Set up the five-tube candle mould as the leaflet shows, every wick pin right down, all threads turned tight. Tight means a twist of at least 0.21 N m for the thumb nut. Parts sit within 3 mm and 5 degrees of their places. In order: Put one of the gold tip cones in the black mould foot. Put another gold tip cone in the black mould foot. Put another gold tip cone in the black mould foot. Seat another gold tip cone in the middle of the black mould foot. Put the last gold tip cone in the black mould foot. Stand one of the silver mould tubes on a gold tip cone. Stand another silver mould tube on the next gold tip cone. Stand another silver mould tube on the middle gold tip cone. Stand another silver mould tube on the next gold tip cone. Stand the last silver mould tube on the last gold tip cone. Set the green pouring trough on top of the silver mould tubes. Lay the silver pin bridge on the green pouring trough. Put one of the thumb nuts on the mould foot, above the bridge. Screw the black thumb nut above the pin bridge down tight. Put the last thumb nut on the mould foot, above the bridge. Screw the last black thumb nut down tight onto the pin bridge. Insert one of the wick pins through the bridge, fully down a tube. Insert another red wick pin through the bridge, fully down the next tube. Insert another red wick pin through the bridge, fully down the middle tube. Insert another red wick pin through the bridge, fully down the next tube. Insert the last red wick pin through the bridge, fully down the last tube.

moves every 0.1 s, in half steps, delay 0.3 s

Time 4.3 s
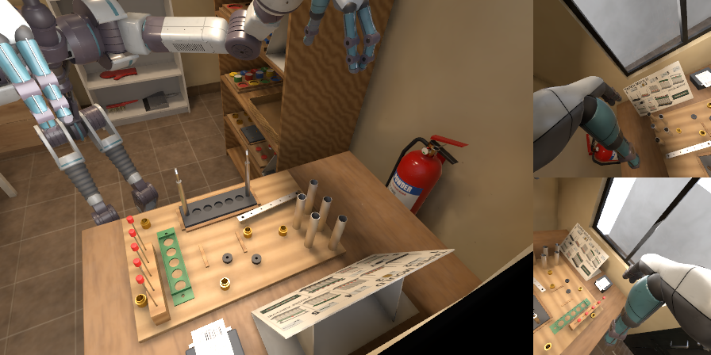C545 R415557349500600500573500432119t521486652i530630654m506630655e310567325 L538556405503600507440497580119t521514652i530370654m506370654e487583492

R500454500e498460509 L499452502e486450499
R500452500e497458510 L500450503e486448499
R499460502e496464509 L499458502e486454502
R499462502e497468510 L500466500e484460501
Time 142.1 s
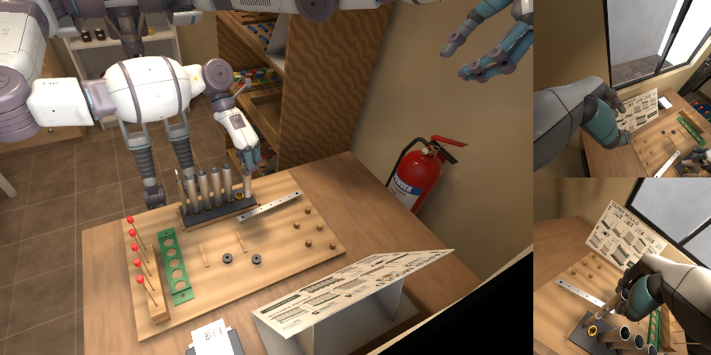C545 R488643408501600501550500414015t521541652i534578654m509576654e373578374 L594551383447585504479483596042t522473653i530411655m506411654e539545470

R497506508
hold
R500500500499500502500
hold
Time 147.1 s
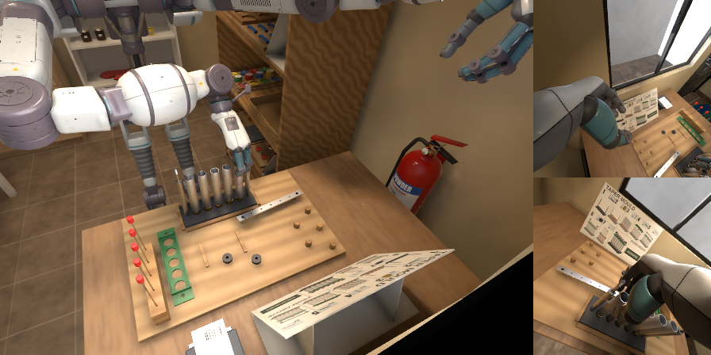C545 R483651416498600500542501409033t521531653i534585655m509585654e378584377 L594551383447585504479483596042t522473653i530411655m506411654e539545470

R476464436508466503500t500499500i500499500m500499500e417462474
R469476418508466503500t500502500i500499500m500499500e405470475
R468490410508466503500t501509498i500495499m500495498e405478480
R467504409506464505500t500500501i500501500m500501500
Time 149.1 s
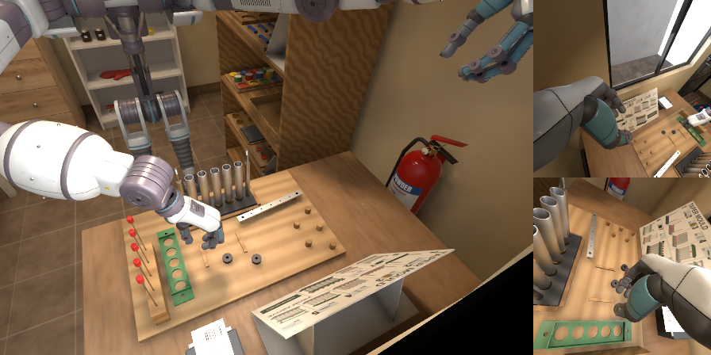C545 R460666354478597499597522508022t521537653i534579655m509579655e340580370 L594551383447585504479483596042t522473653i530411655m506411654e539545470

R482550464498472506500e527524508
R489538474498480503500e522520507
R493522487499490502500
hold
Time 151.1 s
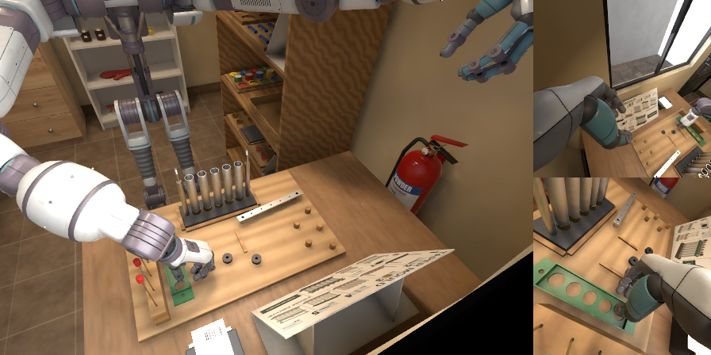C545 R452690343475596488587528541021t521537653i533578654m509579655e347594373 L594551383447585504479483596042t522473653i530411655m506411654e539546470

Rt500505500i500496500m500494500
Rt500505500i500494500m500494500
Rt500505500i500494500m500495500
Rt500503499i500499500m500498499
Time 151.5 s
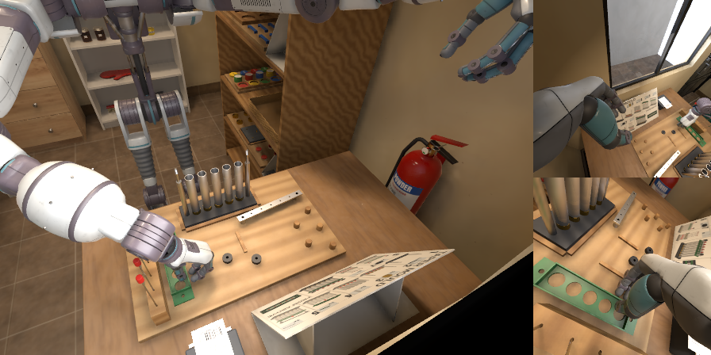C545 R452690343475596488587528541007t522544654i533572655m509572655e347594373 L594551383447585504479483596042t522473653i530411655m506411654e539546470

Rt501510496i499498498m500496497
Rt501516494i499495497m499494496
Rt502517494i499493497m499492496
hold
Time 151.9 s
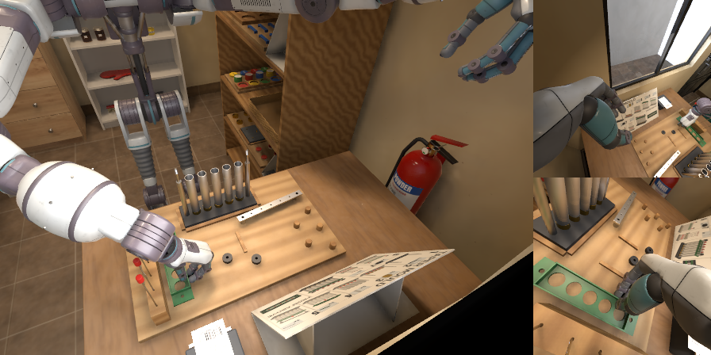C545 R452690343475596488587528541001t522546654i534567656m509567656e347594373 L594551383447585504479483596042t522473653i530411655m506411654e539546470

hold
R495500514500498500500
R489500527500496500500
R483500535500494500500e477492497
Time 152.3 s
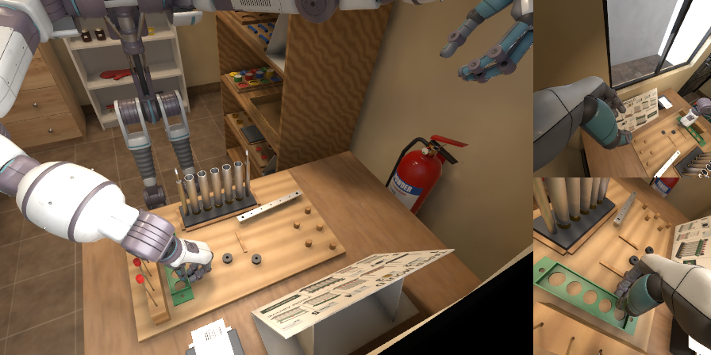C545 R452690343475596488587528541000t522548653i534568654m509567655e347594373 L594551383447585504479483596042t522473653i530411655m506411654e539546470

R480500535500494500500e475490496
R480500535500492500500
R482502537502492501500
R483500535502494501500
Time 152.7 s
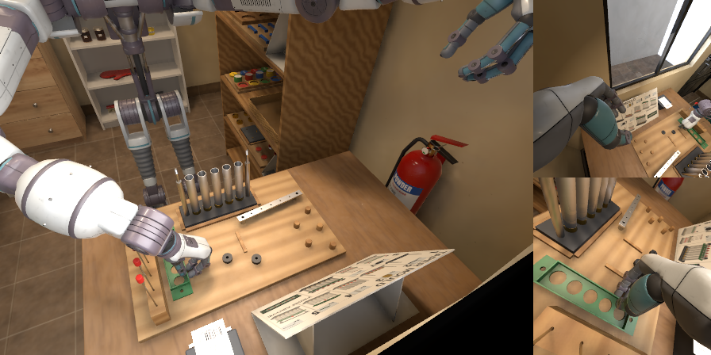C545 R450690348475596487586528543000t522548653i534568654m509567654e344593373 L594551383447585504479483596042t522473653i530411655m506411654e539545470

R483500535500494500500
R480500535500494500500
R482500537502492501500
R483500535502492501500e484494498
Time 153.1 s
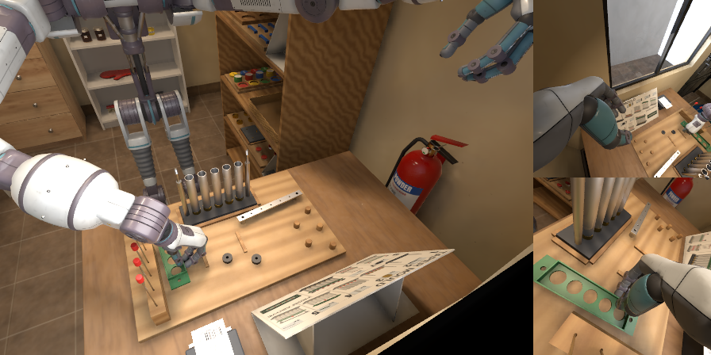C545 R446690355476596486584528547000t522548653i534568654m509567654e338592373 L594551383447585504479483596042t522473653i530411655m506411654e539545470

R483500535500494500500e483492499
R484500533500494500500e482496501
R485500529502494501500t501512496i499494498m499494497e484498501
R488502519502496501500t500504499i500498499m500498499
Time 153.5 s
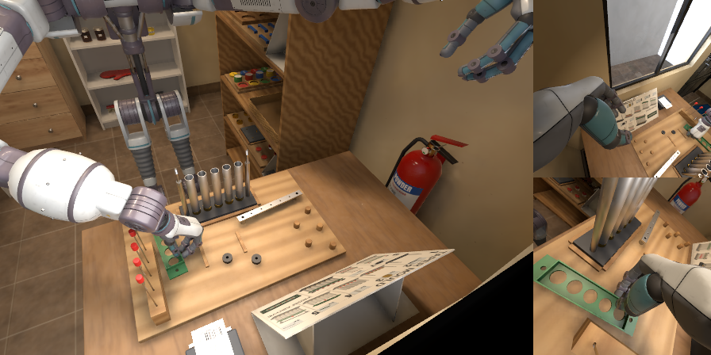C545 R443690363477596485581528552000t522548653i534568654m509567654e334592373 L594551383447585504479483596042t522473653i530411655m506411654e539546470

Rt500499500i500501500m500501500
hold
Rt500499500i500501500m500501500
Ri500501500m500501500
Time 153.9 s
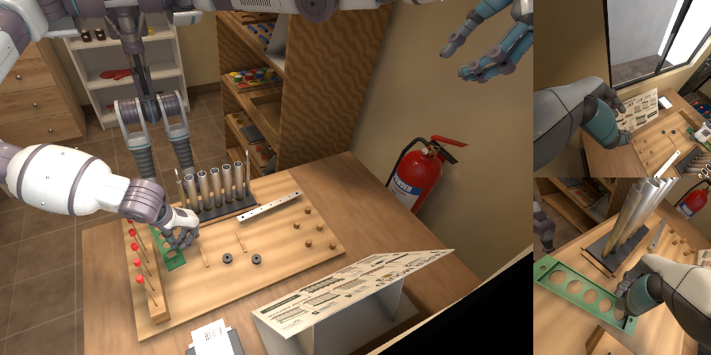C545 R440690369478596484579528555000t522547653i534568654m509567654e330591373 L594551383447585504479482596042t522473653i530411655m506411654e539546470

Rt500498500i500504500m500503500
Rt500493500i500508500m500507500
Rt500491500i500511500m500509500
Rt500494500i500511500
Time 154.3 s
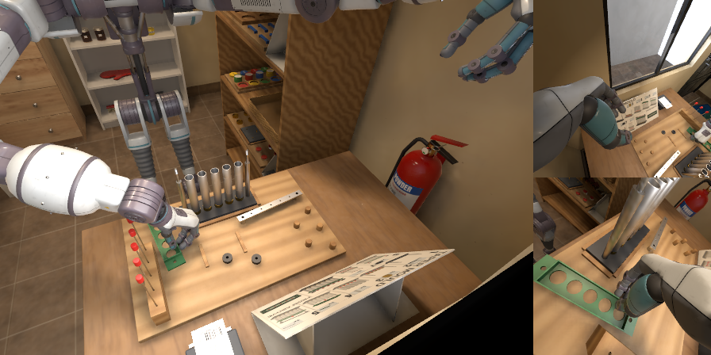C545 R440690369477596484579528555003t522545654i534569654m509569655e330591373 L594551383447585504479483596042t522473653i530411655m506411654e539546470

Ri500509501
Ri500507501
hold
hold
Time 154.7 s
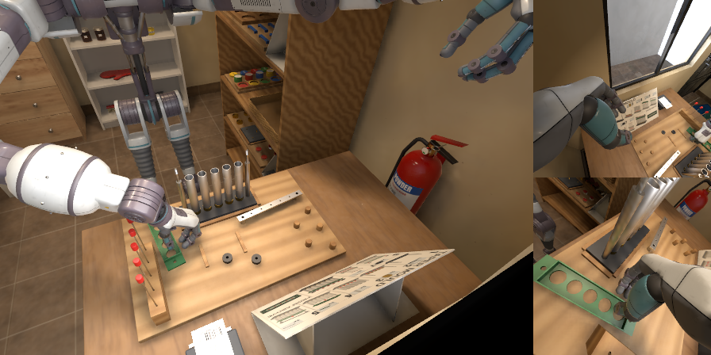C545 R440690369477596484579528555020t522538653i533578653m509578655e330591373 L594551383447585504479483596042t522473653i530411655m506411654e539546470

Ri501505502
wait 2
R500492500i501505502
R500480500t500498500i501507502m500502500
R500470500500500497500t500495500i501507501m500506500
R499464502501500496500t500491500i500505499m500509500
R488458506502502491500t500490500i499506499m500510500
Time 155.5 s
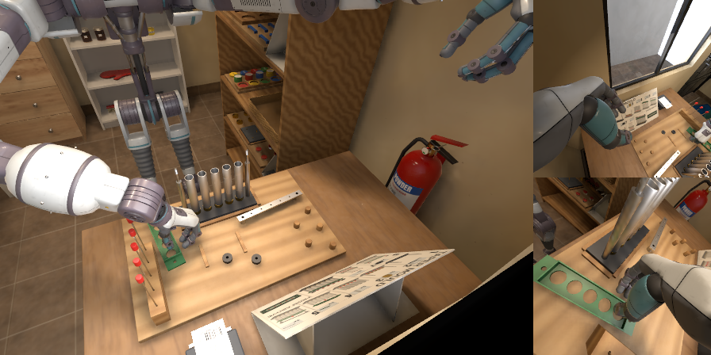C545 R440689369477596484579528555022t522537653i534581655m509578655e330591373 L594551383447585504479483596042t522473653i530411655m506411654e539546470

R480452510500504487500t500489500i499507499m500511500
R473458515501504486500t500489500i500509500m500511500e438480505
R470466520501504486500t500488500i500510500m500511500
R470480522502504484500t500491500i500508500m500508500
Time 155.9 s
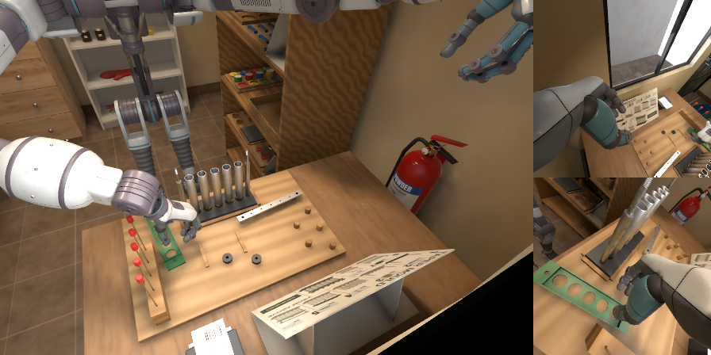C545 R439682369481597485580525555038t522529654i534589655m509587655e326588372 L594551383447585504479483596042t522473653i530411655m506411654e539546470

R469498524502502484500
R467512523501498486500
R464522520501498486500
R465534519502498484500
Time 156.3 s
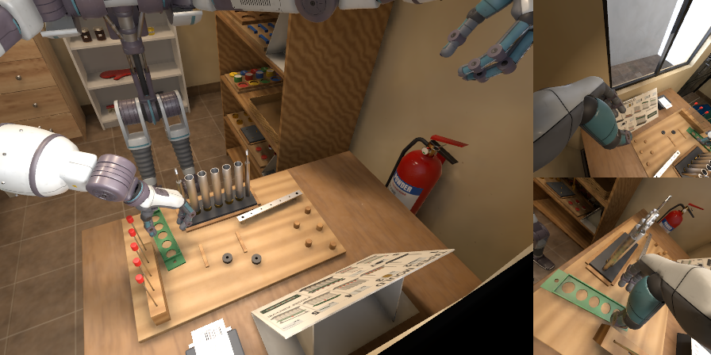C545 R434674373491598485584515552064t521516654i534600655m509600655e312585374 L594551383447585504479483596042t522473653i530411655m506411654e539545470

R469538514502498484500
R480534510501498488500
R489526504500498490500
R497514500
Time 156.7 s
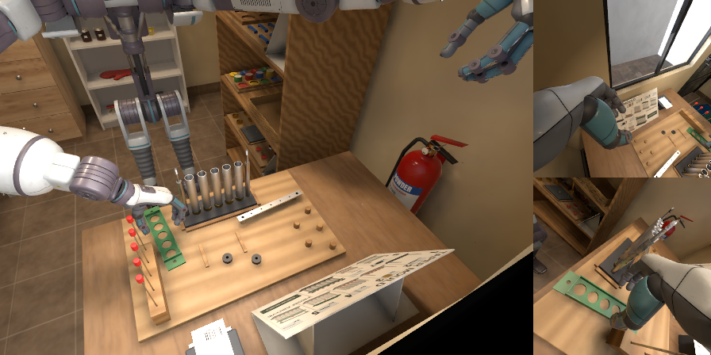C545 R427678378502599486585506553067t521514654i533602655m509602655e300589379 L594551383447585504479483596042t522473653i530411655m506411654e539545470

hold
hold
hold
R496510509
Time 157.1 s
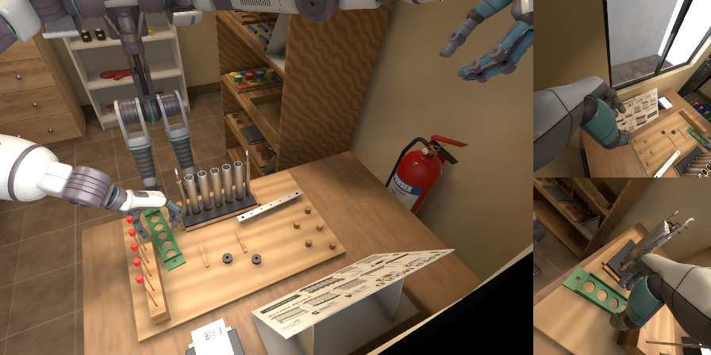C545 R424684379510599486584499554067t521514654i533602655m509602655e294593382 L594551383447585504479483596042t522473653i530411655m506411654e539545470

R492518517503500500500e495502504
R491522516
R494522508t500504500i500499500m500498500
R496528505t500508500i500495500m500495500
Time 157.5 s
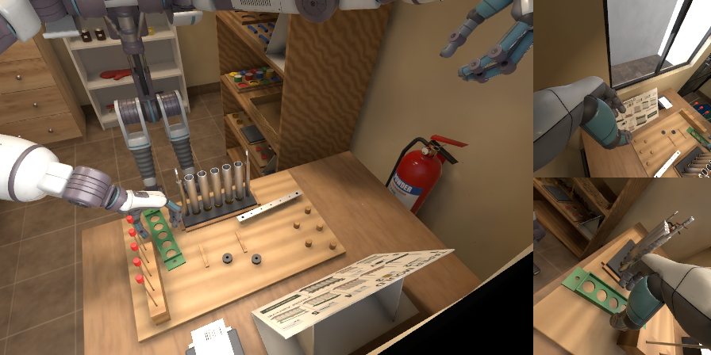C545 R424684379510599486584499554067t521514654i533602655m509602655e294594382 L594551383447585504479483596042t522473653i530411655m506411654e539545470

R500524500t500507500m500495500
R501514498i500495500m500495500
Rt500499500i500495500m500495500
Ri500495500m500495500
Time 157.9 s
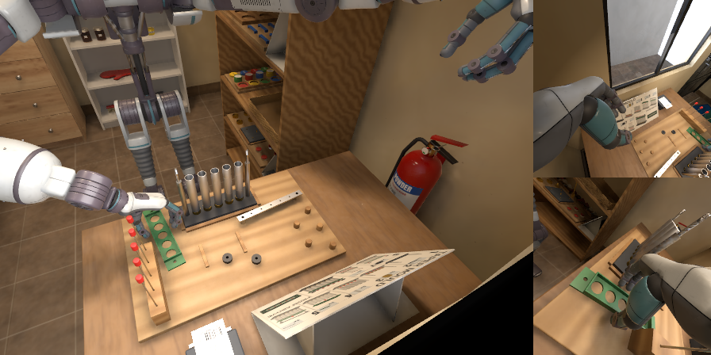C545 R423690382510599487584499554062t522518654i533601655m509600655e294595383 L594551383447585504479483596042t522473653i530411655m506411654e539545470

Ri500495500m500495500
Ri500495500m500495500
Ri500495500m500499500
Ri500495500
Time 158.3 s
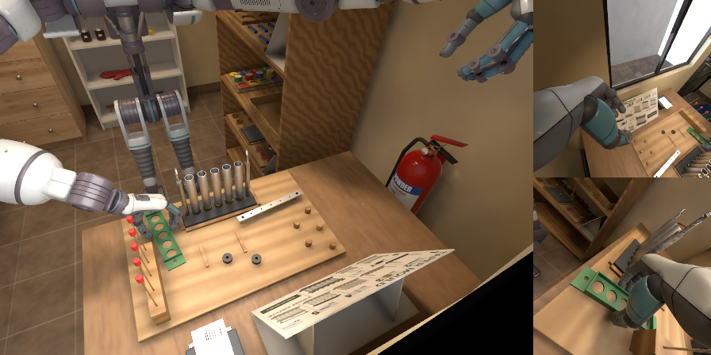C545 R423690382511599488584497554055t521520654i534598655m509593655e294596384 L594551383447585504479483596042t522473653i530411655m506411654e539545470

Ri500494500
hold
hold
hold
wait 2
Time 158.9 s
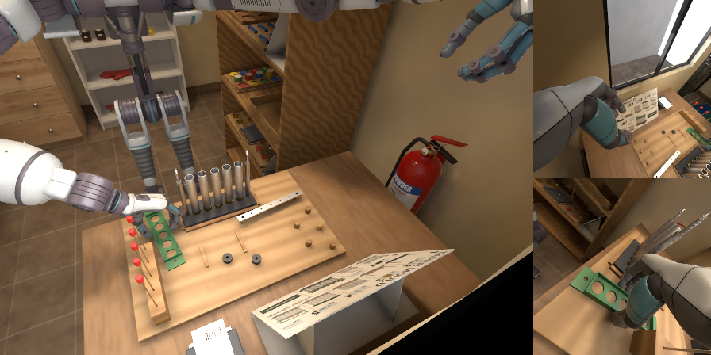C545 R423690382511599488584497554055t521519654i534596655m509592655e294596384 L594551383447585504479483596042t522473653i530411655m506411654e539545470

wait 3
Rt500508499i499495499m500496499
Rt501523496i499488498m500489497
Rt503536491i498481496m499482494
Rt503538490i499482497m499480493
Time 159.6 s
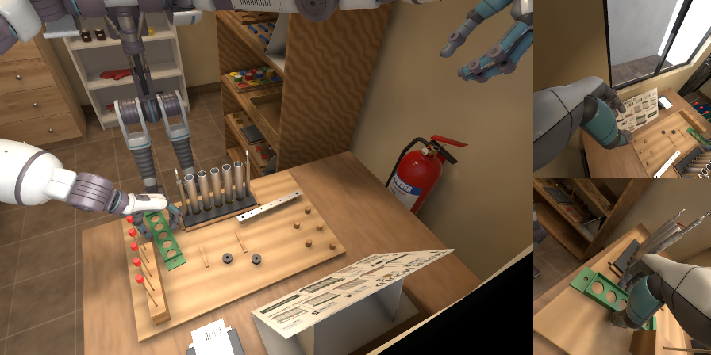C545 R423690382511599488584497554055t521519654i534596655m509592655e294596384 L594551383447585504479483596042t522473653i530411655m506411654e539545470

Rt503538489i499482496m499477492
hold
hold
hold
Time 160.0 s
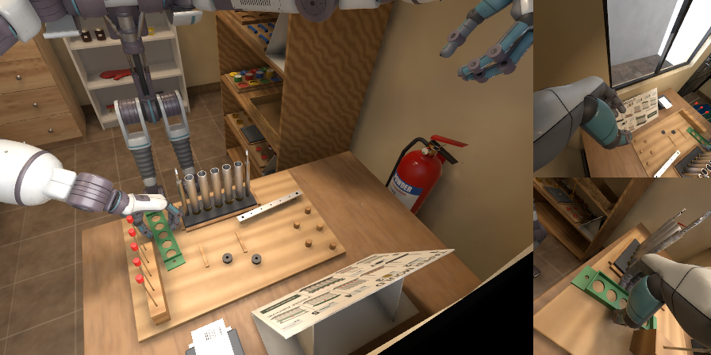C545 R423690382511599488584497554048t522524653i533592654m509591655e294596384 L594551383447585504479483596042t522473653i530411655m506411654e539545470

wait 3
R497498498
R497488498
R498480499
R500476500
R502484501
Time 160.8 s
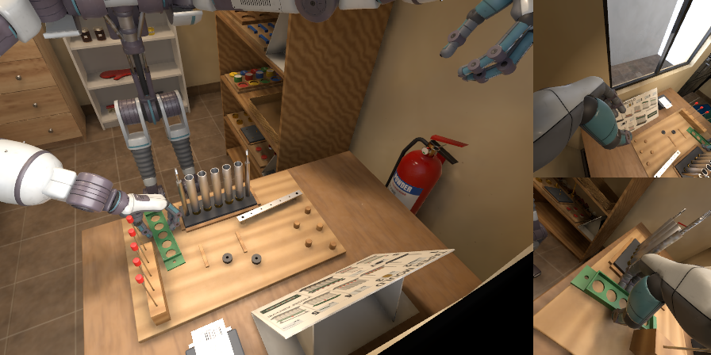C545 R423690382510599488584498554047t522524653i534592654m510591655e294596384 L594551383447585504479482596042t522473653i530411655m506411654e539545470

R502492501
hold
hold
hold
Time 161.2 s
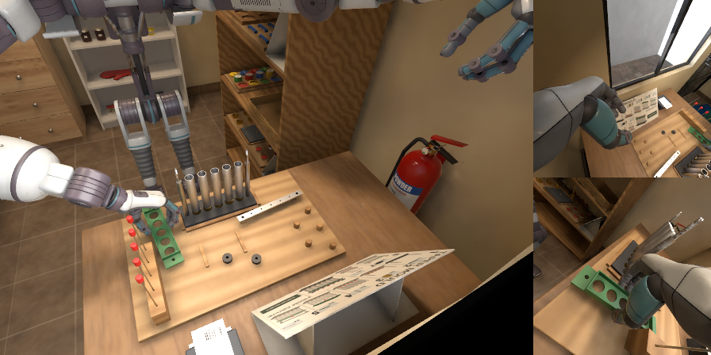C545 R423686382510599487584499554047t522524653i534592654m510591655e293594383 L594551383447585504479483596042t522473653i530411655m506411654e539545470

hold
R500478500
R500452500e489474494
R501422498498504499500e486460492
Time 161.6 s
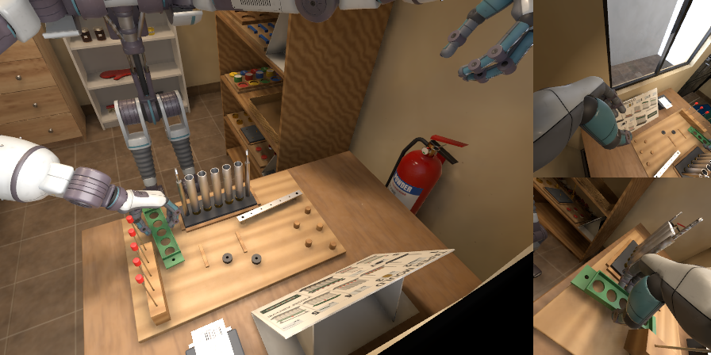C545 R423686382510599487584499554047t522524653i534592654m510591655e294594383 L594551383447585504479483596042t522473653i530411655m506411654e539545470

R502406501500506500500e485454493
R504394501500506500500e485452493
R506390499502508501500e486452495
R506394502502512501500e489454494
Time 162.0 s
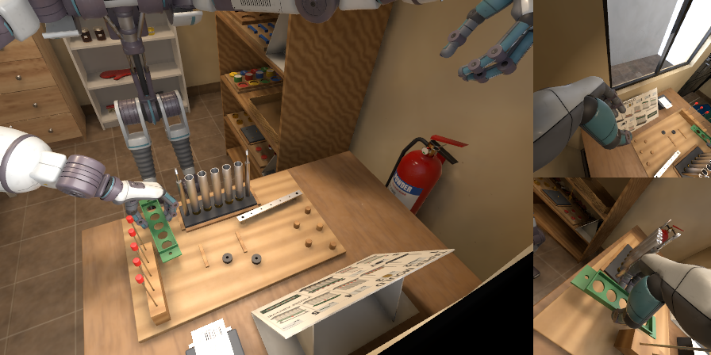C545 R423675382510599486585499552047t522524653i534592654m510591655e292589382 L594551383447585504479482596042t522473653i530411655m506411654e539546470

R511390499500516500500e492452494
R514390498500522500500e496452495
R518394499502526501500e500456493
R521406499500532500500e507460490
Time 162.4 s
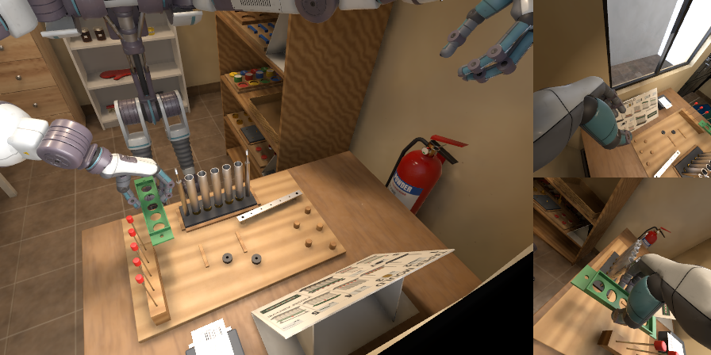C545 R424651382509599486589499546047t522524653i534592654m510591655e289579381 L594551383447585504479483596042t522473653i530411655m506411654e539546470

R524424498500536500500e513468490
R527440498500536500500e519474489
R530448498498536499500e524478488
R532460502498536499500e532484484
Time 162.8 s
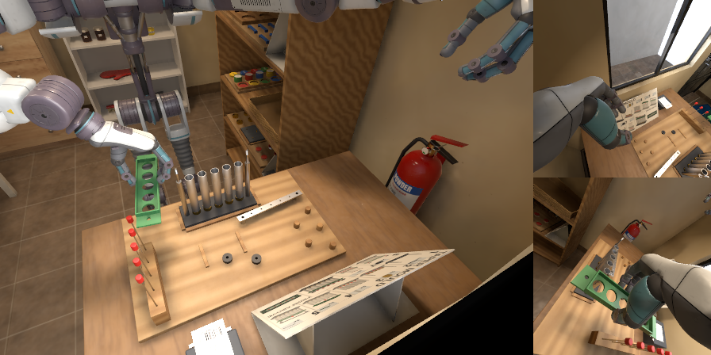C545 R428631381505599485596499527047t522524653i534592654m510591655e289570380 L594551383447585504479483596042t522473653i530411655m506411654e539545470

R532464504500538500500e539488482
R538464506500538500500t501537489i499483497e550488481
R544464511498538499500e560486478
R551470516498536499500
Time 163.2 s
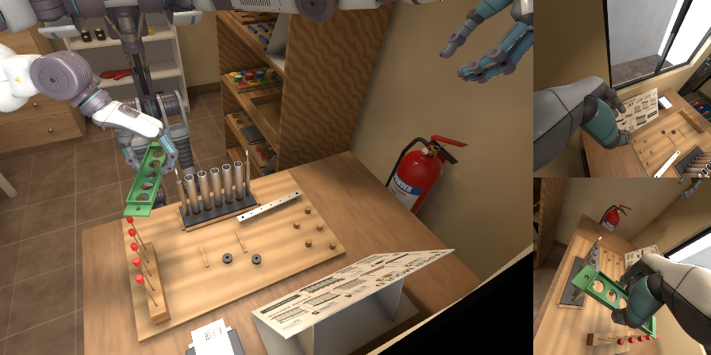C545 R434621381500599484600500500047t522524653i534591654m510591655e294565377 L594551383447585504479482596042t522473653i530411655m506411654e539545470

R555476520497536500500
R563480526497536500500
R568490532499538502500
R568502537499538502500e618496484
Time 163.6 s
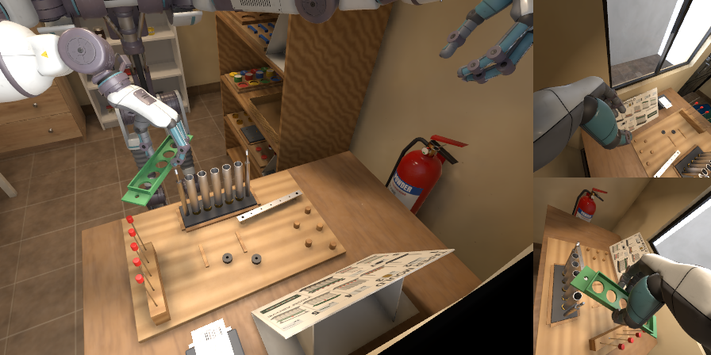C545 R443614383496599485596499472047t521523653i534591654m510591655e306563372 L594551383447585504479482596042t522473653i530411655m506411654e539546470

R562512537497536500500e614498492
R554522539497536500500e610508498
R546534538499538502500e606520503
R540544536499538502500e601526507
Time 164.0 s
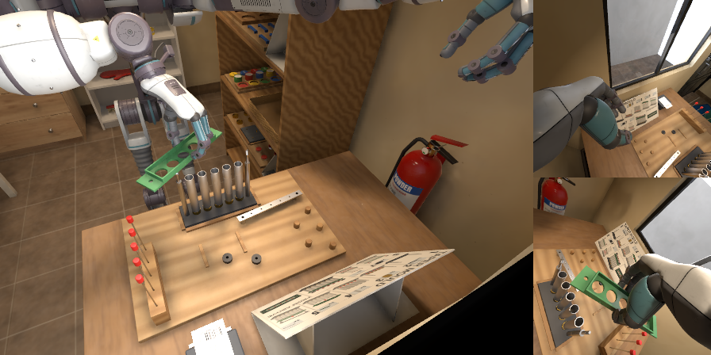C545 R457613389491599486585500447047t521523653i534591654m510591655e329562368 L594551383447585504479483596042t522473653i530411655m506411654e539546470

R535550537499536502500t503538490e596530510
R532552534499536502500e590536514
R528550532499536502500e584538519
R522540524496532502500e568528520
